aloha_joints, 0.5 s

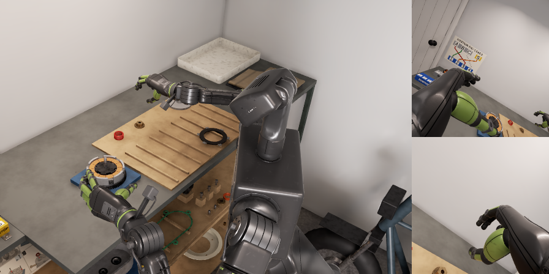R joints -38 72 39 121 9 -53 66, 465 -544 176, 54 -38 -75, 68 -33 66, 47, tips 15 16 124, 24 78 126, 7 78 126, -10 40 66, -22 39 60. L joints 23 46 -3 140 65 -50 80, 407 107 304, 16 -96 -24, -97 -10 -24, 96, tips 15 12 123, 21 -106 124, 4 -106 125, -13 -107 122, -28 -104 102. Torso joints 381. Base. Camera 135 987 1107, 4 -81 -58, -99 -11 9
[0.406, 0.798, -0.046, 2.441, 1.129, -0.874, 1.401, 1.00, 0.015, 0.012, 0.123, 0.021, -0.106, 0.124, 0.004, -0.106, 0.125, -0.013, -0.107, 0.122, -0.028, -0.104, 0.102, -0.656, 1.254, 0.689, 2.117, 0.154, -0.929, 1.159, 0.49, 0.015, 0.016, 0.124, 0.024, 0.078, 0.126, 0.007, 0.078, 0.126, -0.010, 0.040, 0.066, -0.022, 0.039, 0.060, 0.381, 0.000, 0.000, 0.000]

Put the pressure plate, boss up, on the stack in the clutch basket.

[0.408, 0.798, -0.046, 2.441, 1.128, -0.876, 1.403, 1.00, 0.015, 0.012, 0.123, 0.021, -0.106, 0.124, 0.004, -0.106, 0.125, -0.013, -0.107, 0.122, -0.028, -0.104, 0.102, -0.802, 1.204, 1.011, 1.788, 0.829, -0.847, 0.550, 0.49, 0.015, 0.016, 0.124, 0.023, 0.078, 0.126, 0.007, 0.078, 0.126, -0.010, 0.040, 0.066, -0.021, 0.039, 0.059, 0.380, 0.000, 0.000, 0.000]
